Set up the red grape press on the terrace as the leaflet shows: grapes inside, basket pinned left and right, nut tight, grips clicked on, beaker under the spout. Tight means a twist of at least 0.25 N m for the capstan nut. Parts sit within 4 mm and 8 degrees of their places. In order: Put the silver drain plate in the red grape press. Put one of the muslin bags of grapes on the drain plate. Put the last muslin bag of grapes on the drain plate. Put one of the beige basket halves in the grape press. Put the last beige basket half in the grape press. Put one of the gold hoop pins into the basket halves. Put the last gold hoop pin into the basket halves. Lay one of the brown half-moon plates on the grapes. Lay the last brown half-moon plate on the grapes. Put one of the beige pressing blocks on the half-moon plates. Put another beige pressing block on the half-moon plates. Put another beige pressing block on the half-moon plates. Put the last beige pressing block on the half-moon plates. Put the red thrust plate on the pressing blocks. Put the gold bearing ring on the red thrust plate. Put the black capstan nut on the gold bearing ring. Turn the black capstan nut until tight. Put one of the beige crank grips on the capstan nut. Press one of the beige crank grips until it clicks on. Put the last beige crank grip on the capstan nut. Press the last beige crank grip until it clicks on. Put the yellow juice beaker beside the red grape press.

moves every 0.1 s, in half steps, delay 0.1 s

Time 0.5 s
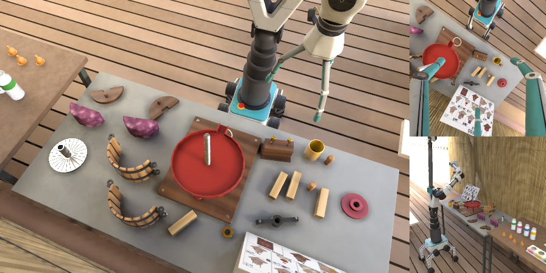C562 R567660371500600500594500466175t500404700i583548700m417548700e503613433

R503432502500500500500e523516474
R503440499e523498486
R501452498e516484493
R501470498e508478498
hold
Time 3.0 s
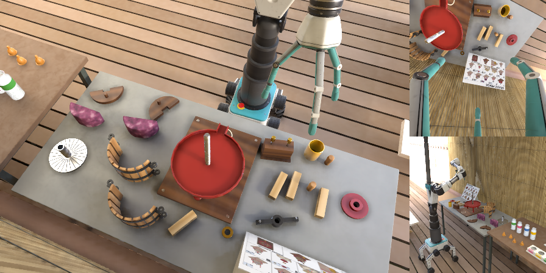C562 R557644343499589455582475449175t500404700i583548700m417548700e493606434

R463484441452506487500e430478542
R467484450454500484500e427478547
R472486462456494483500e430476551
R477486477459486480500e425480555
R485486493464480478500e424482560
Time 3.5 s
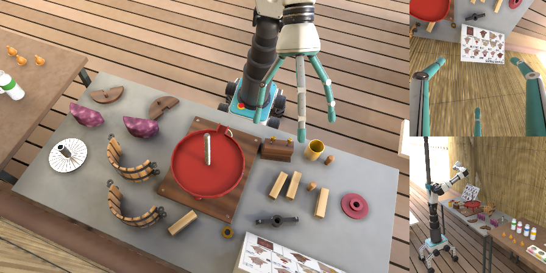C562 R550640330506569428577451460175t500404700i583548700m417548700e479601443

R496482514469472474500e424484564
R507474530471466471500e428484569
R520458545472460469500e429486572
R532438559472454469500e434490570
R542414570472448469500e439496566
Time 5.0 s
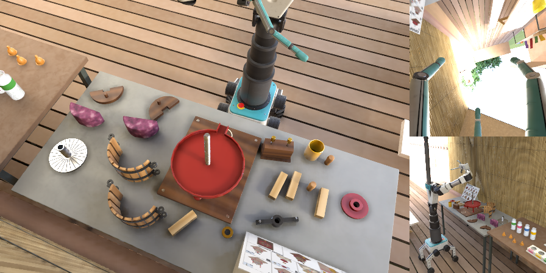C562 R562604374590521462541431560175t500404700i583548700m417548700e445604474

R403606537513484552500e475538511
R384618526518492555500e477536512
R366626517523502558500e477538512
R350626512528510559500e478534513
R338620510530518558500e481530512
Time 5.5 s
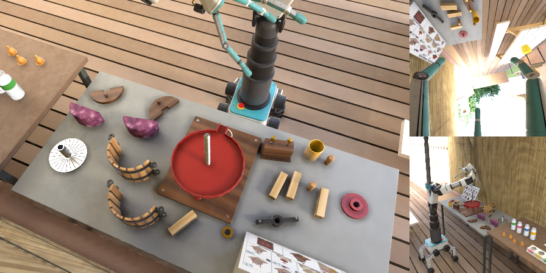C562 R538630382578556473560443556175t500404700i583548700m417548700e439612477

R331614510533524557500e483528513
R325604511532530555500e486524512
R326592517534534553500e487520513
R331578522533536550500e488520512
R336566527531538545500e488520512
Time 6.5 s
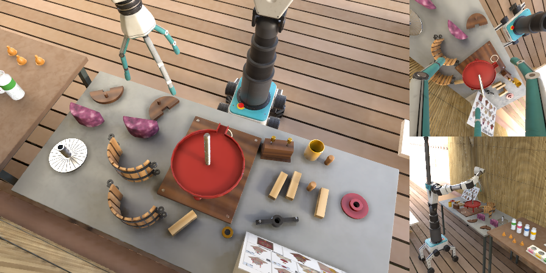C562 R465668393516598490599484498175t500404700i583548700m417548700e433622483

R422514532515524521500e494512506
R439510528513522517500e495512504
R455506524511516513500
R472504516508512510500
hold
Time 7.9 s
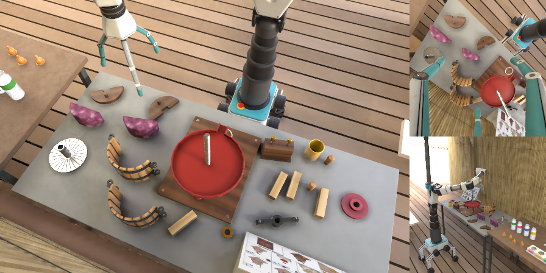C562 R447672400500600500598500479175t500404700i583548700m417548700e432624484

hold
hold
hold
B506499500
B518498500
B533496500
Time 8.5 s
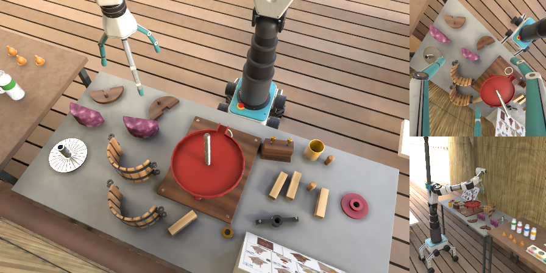C562 R448671400500600500598500479175t500404700i583548700m417548700e432624483

B545495501
B554494501
B560493501
B562493500
B560493500
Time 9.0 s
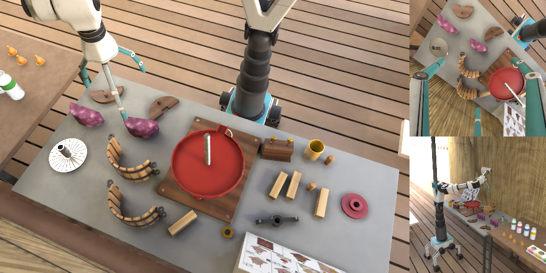C562 R437671377500600500598500480175t500404700i583548700m417548700e421624461

B554494501
B546495501
B534496501
B520498500
hold
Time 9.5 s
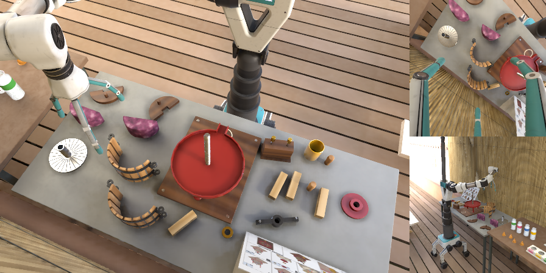C562 R425672353500600501598500480175t500404700i583548700m417548700e409624437

hold
hold
hold
hold
hold
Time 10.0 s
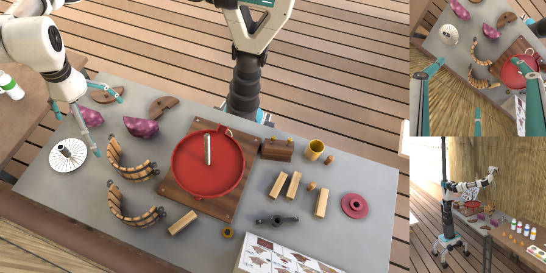C562 R425671352500600500598500480175t500404700i583548700m417548700e409624435

hold
R488514509t500504500i496498500m504498500
R470534515t500510500i491495500m509495500
R442564526t500512500i490494500m510494500
R421586534t500511500i490494500m510494500
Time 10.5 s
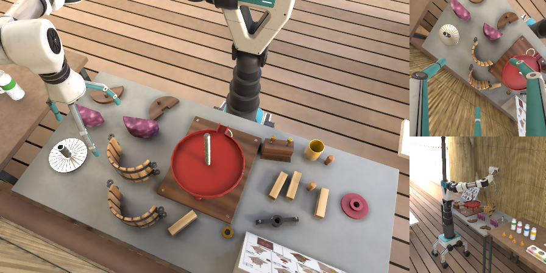C562 R423674353500600500598500480168t500409700i578545700m422545700e408625437

R408604540500498500500t500511500i490494500m510494500
R401612543t500511500i490495500m510495500
R401612543t500511500i490495500m510495500
R400612542499498502500t500511500i490494500m510494500
R400612542t500511500i491494500m509494500
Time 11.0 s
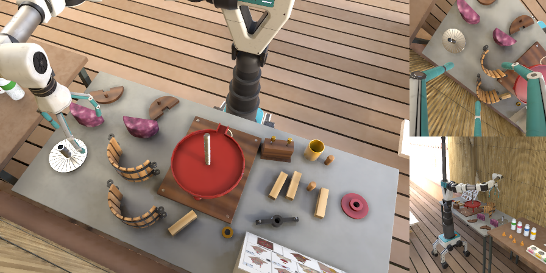C562 R403695360501600501598499480129t500429700i561536700m439536700e402635448

R399612544499498502500t500511500i490494500m510494500
R400612545t500511500i490494500m510494500e492536533
R399612544499498502500t500511500i490494500m510494500e495534527
R399612544t500511500i490494500m510494500e497534517
R400612542499498502500t500512500i490494500m510494500
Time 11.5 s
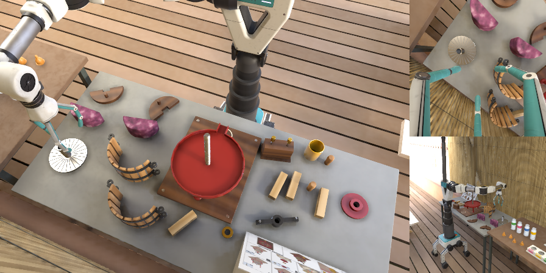C562 R382720369501600501598499482092t500448700i545526700m455526700e400643456

R403612542t500512500i490494500m510494500
R411608540t500512500i489494500m511494500
R436592529t500512500i489494500m511494500
R465572519t500505499i494497499m506497499
R488542509t500517496i479488494m521488494
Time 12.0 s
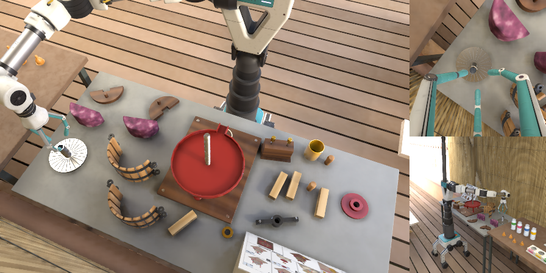C562 R361743377501600501598499483053t500468700i529516700m471516700e400652456

Rt500502500i498499500m502499500
Rt500512498i487492497m513492497
R504498500t500494502i508505503m492505503
hold
Ri509505502m491505502
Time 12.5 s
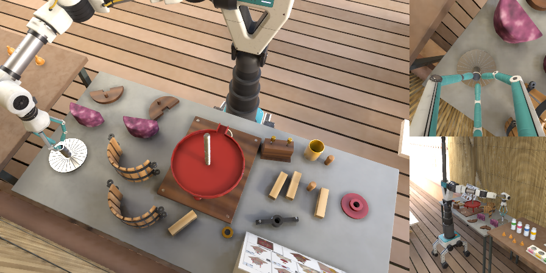C562 R359749378500600500598500483024t500480698i515509697m485509697e401654455

hold
hold
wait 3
R498510499
R496526495
R498538496
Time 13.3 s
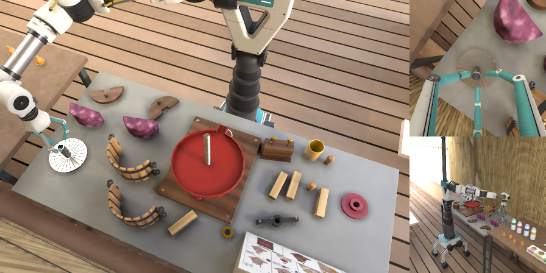C562 R359750378500600500598500483042t500473700i524514699m476514699e401654455

R498538499
R502524501
R503510502
hold
hold
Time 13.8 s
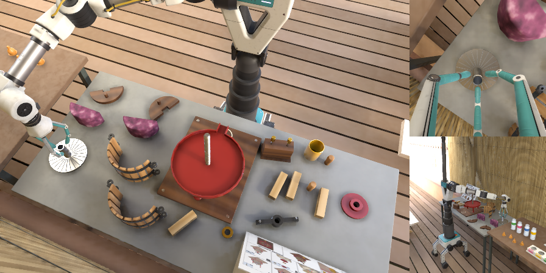C562 R358757377500600500598500483042t500473700i524514699m476514699e401657452

hold
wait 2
Rt500505500i496498500m504498500
hold
Rt500505500i496498500m504498500
Rt500505500i496498500m504498500
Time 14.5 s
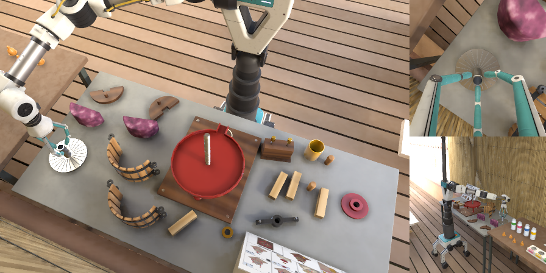C562 R359757377500600500598500483034t500477700i520512699m480512699e401657452

Rt500505500i496498500m504498500
Rt500505500i496498500m504498500
Rt500500499i496498500m499500500
Rt500504499i497498499m503498499
Rt500510497i490494496m511493496
Rt500514496i486492495m516491495
R504482500m515491495
R507458500i487492495
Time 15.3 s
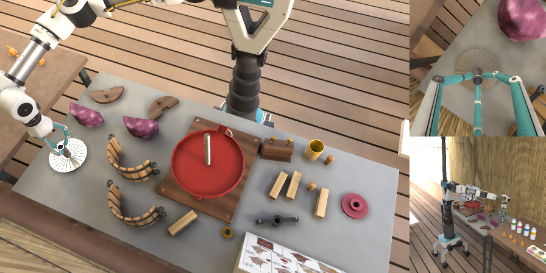C562 R358757378500600500598500483024t500482699i515509699m483510699e401657453

R523424497i486491494m516490494
R552392494t500514495i483490493m518489493
R581372490t500516495i481489492m519488492
R602366486500498500500i480488492m520487492e495452532
R612368485t500516495
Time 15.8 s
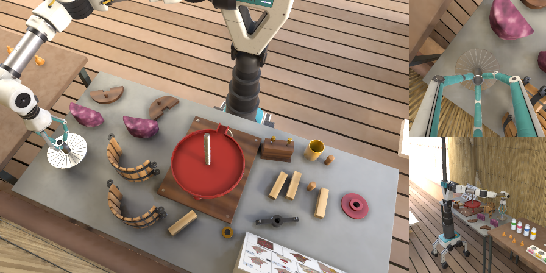C562 R365742376500600500598500483023t500483699i515509699m484510699e400651458

R620374483
R627384483
R634394483
R641402482501498498500
R647410481
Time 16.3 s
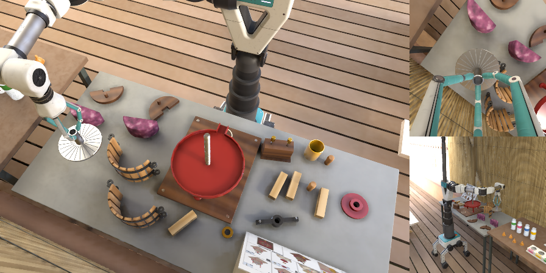C562 R390717372499600499599501483023t500483699i516509699m484510699e400643462

R648412479
R648416479e510468457
R648416479e512460449
R650418480501498498500
R650418480
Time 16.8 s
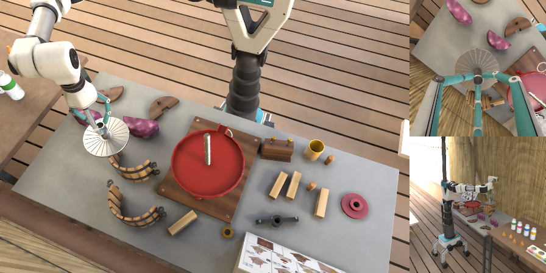C562 R420700368499600500599500484023t500483699i516509699m484510699e401637454

R650418480
R650416480500498500500
R649416482
R650418480e545450413
R651424481i479489492e553446413
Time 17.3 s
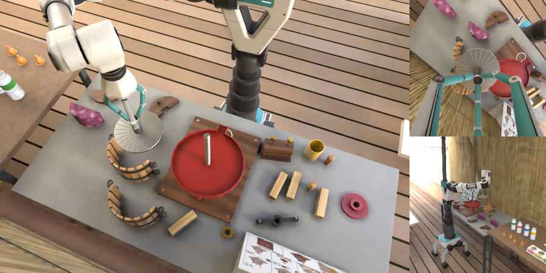C562 R451683363499600500599501486023t500483699i516509699m484510699e407628437

R655432479e560446412
R660446479501498498500
R660464479
R655482479
R628500481
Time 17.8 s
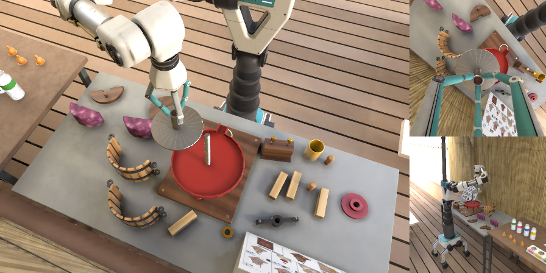C562 R484671358499600500599501486023t500483699i515510699m484510699e421617417

R588520490498500499500
R549526497
hold
R505506503
hold
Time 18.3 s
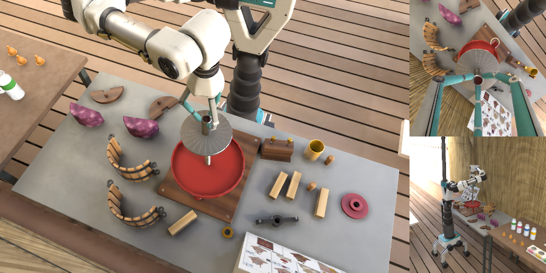C562 R502674356499600500599501486023t500483699i515510699m484510699e430616406

hold
R504496500
hold
hold
hold
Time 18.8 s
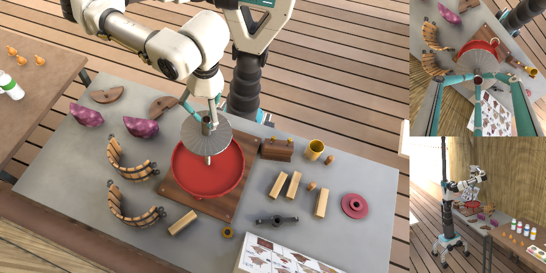C562 R501675356500600500599500487023t500483699i515510699m484510699e430616406

R503498502499500497500
R503502502
R501514503499500497500t500515495i479488491m520486491
R502524501
R502538501
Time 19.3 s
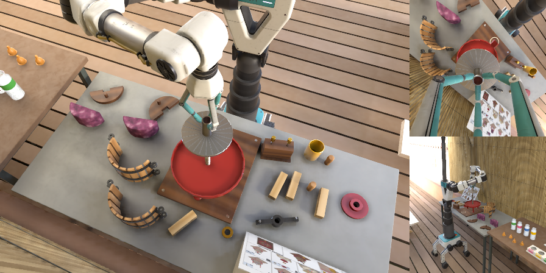C562 R502676356501600500599499487023t500483699i515510699m484510699e429617406

R503550502
R503576502
R503602502
R503622502e483556497
R503630502
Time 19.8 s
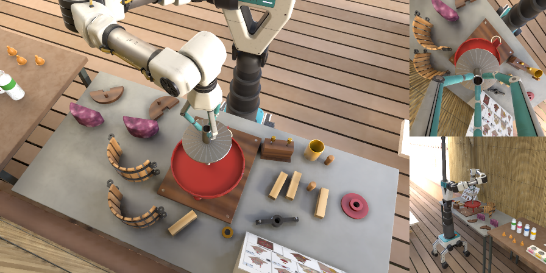C562 R502689355501600500599499486023t500483699i515510699m484510699e428624405

R503632502
R502632504
R502618504
R503598502498500499500
R503572502
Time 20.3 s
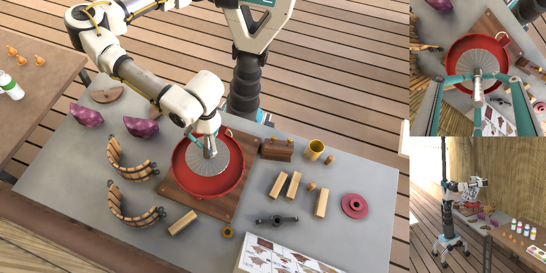C562 R502718356501600500599499486023t500483699i515510699m484510699e426637403

R503550502
R502528501
hold
hold
hold
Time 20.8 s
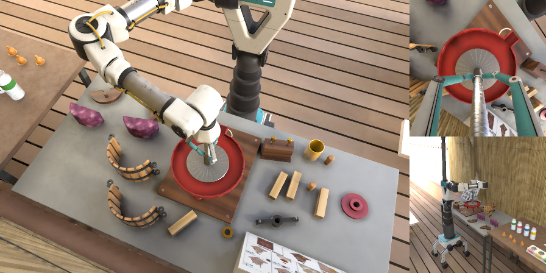C562 R502729356502600499599498487023t500483699i515510699m484510699e426643403

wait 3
R503500502t500507498i490493496m511494496
Rt500501500i500500501m500500501
Rt500499500i501501500m499500500
Rt500499500i501501500m499500500
Rt500498499i501501499m499501499
R502498501t500498500i502501500m498501500
Rt500494500i505503500m495503500
Rm496502500
hold
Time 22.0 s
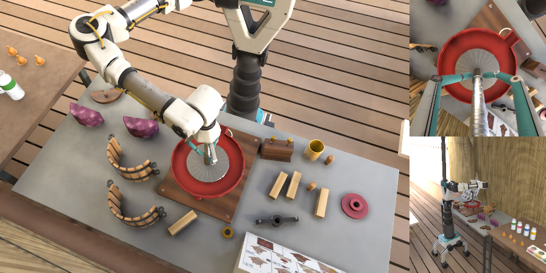C562 R502729356502600499599498487033t500478699i519512699m480512699e426643403

Ri502500500
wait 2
R502474501t500493500i505503500m495503500
R501446503t500488500i510506500m490506500
R500404504t500484500i514508500m486508500e492448514
R499372506t500484500i515509500m485508500
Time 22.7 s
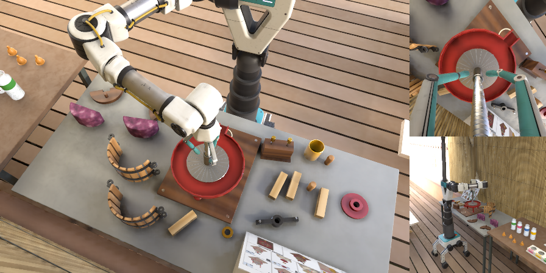C562 R501726356502600499599498486052t500467699i528516699m472516699e426641403

R497348505t500484500i514508500m486508500
R496340507
R494344510502498501500
R486358515502496501500
R466400529502488501500
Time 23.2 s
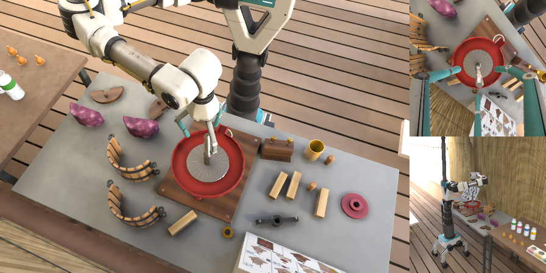C562 R500697357502600499599498487094t500446699i546527699m454526699e425627407

R443450545500476500500
R417506564499456502500
R403546575499436502500
R398576581501426503500e421560611
R400592577501422503500e430560616
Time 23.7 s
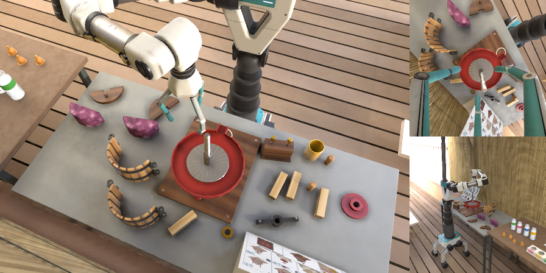C562 R487687366502600499600498509094t500446699i546527699m454527699e416626420

R402600577501422503500
R406604574501422503500
R405604576501422503500
R406604574501422503500
R405604576501424503500
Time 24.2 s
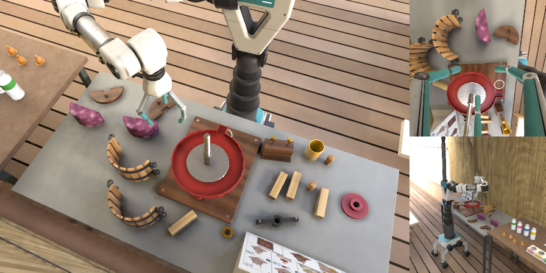C562 R466709382501600499579499562094t500446699i546527699m454527699e403639445

R405604576499424502500
R403604575499426502500
R403604575499428502500
R407604573501442503500
R416598566501458503500
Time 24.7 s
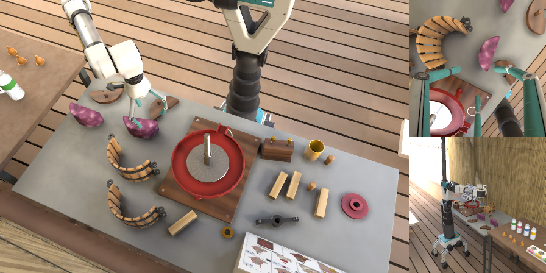C562 R445731398501600500535500594094t500446699i546527699m454527699e399648474

R440586550
R465570530499490502500
R487544513
R498520503
hold
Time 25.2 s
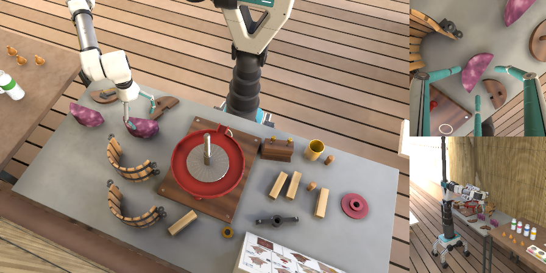C562 R432749408500600500517500599094t500446699i546527699m454527699e401651487

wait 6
R503498499
hold
R503498499
hold
hold
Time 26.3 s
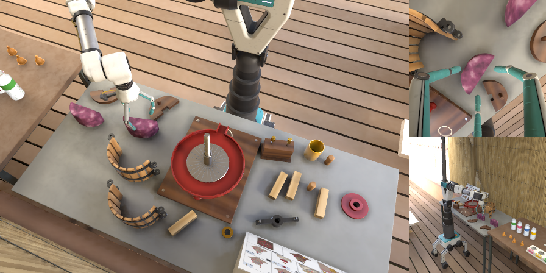C562 R432750407500600500517500599094t500446699i546527699m454527699e401651486

R503516499
R503534499
R502546501
R502546501
R502530501500502500500
R503514502
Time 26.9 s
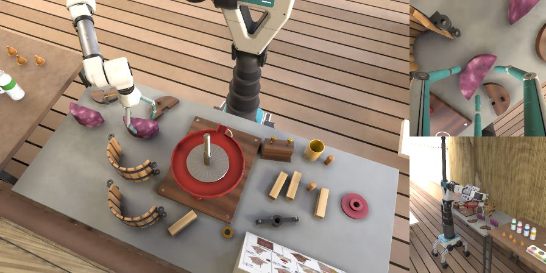C562 R432757407500600500517500599094t500446699i546527699m454527699e401652484

hold
R503498502500500500500
hold
hold
hold
Rt500506500i495497500m505497500
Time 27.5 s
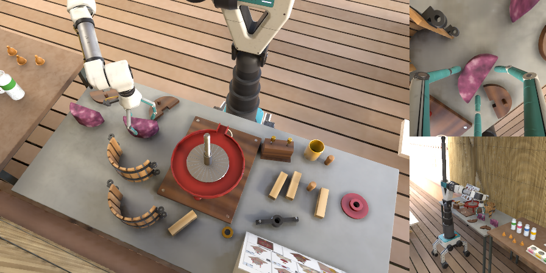C562 R432759407500600500518500598094t500446699i546527699m454527699e400653483

Rt500512500i490494500m510494500
Rt500512500i489494500m510494500
Rt500499500i490494500m510494500
Rt500504500i496498500m504498500
Rt500520497i480488495m520488495
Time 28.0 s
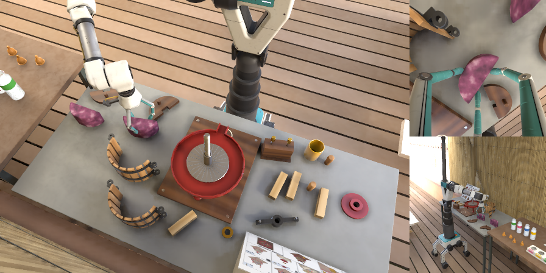C562 R432759407500600500518500598072t500452699i534520699m466520700e400653483

Rt500536492i464479487m536479487
Rt500541489i458474483m542474483
R503484499i466474485m534474485
R504462498t500543489i471470486m531470485
R512434484t500539491i476471489m526470488e499484502
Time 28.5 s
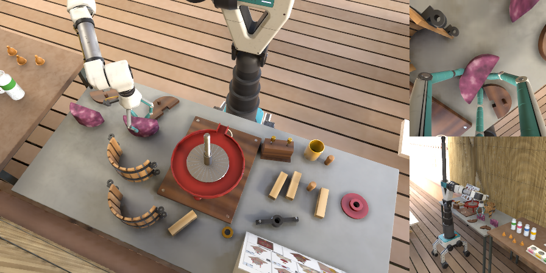C562 R432758407500600500518500598055t500457698i521519697m478520697e400653483

R528412461t500537492i479473491m523472490e497484475
R545396434500502500500t500535493i482474492m520473491e493480438
R559392414t500534493i483475492m517473492
R565394404500506500500t500533494i485476493m515474493
R569398401500508500500t500533493i486477493m513475493
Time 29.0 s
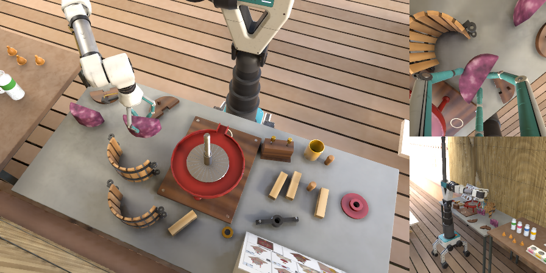C562 R439740396500600500519500598055t500455699i522518698m478519698e399650475

R572406396500510500500i488477494m513475493
R576416389500510500500
R580434382500510500500
R583452377499510502500t500535493i488476494m513474493
R585470374499510502500e552482356
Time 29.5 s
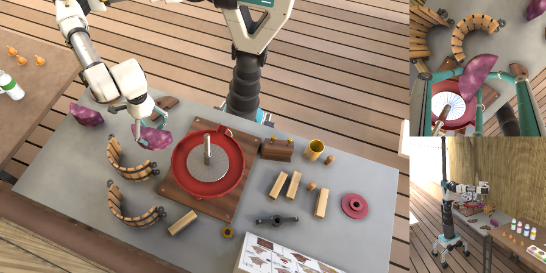C562 R454723373500600501525499597056t500455699i522517698m477518698e402645447

R586482372499510502500
R590490374498512499500i490476494m512473493
R598494379498512499500
R608496402497512501500t500535493i491476494m510473493
R623496439497510501500
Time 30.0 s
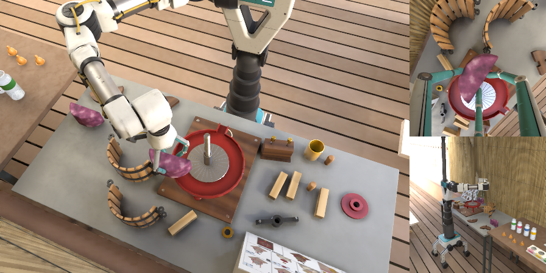C562 R473721346501600502533498594056t500454699i523517698m477517698e415643416

R628496486497508501500t500536492i491475494m511473493
R621496531497506501500t500537492i490474494m512473493e541498455
R597504549e521498477
R562520544e508506491
R533526527e502512497
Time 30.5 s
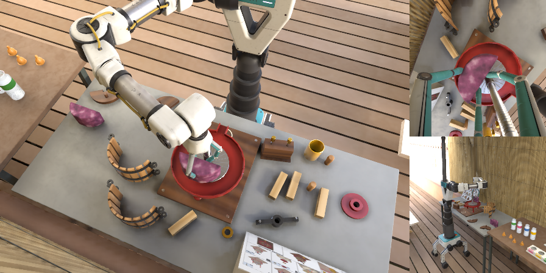C562 R496722345500600501538500593056t500453699i523516698m477516698e428643401

hold
R506506506
hold
hold
hold
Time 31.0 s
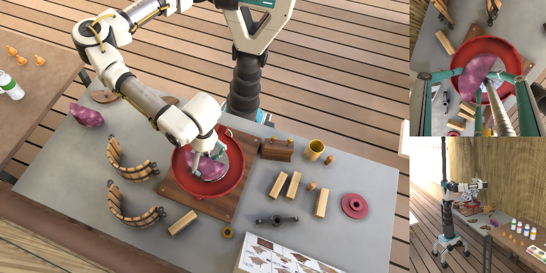C562 R499725348500600501538500592056t500453699i523516698m477516698e428644400

Ri491475493m511474493
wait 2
R505504503498502499500
R506512506498504499500
R505520508498504499500
R505518508498504499500
R504512505
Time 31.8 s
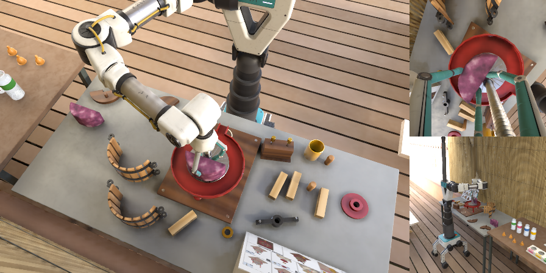C562 R499727348501600500539500592056t500453699i523516698m477516698e428646401

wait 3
Rt500539491i491474493m512473492
hold
hold
R506498501
R510498503m513473492
Ri490474493
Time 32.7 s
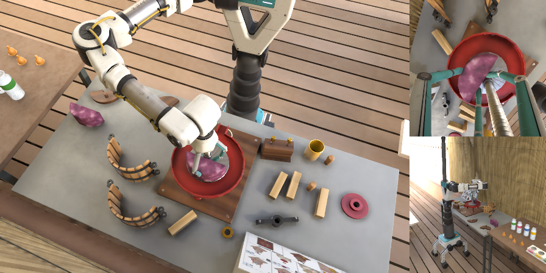C562 R500729348501600500540500591056t500453699i523516698m477516698e428647401

Rt500540491i490474493m512472492
hold
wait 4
R506498501500498500500
R509498501t500541490i489474493m513472492
R509498501
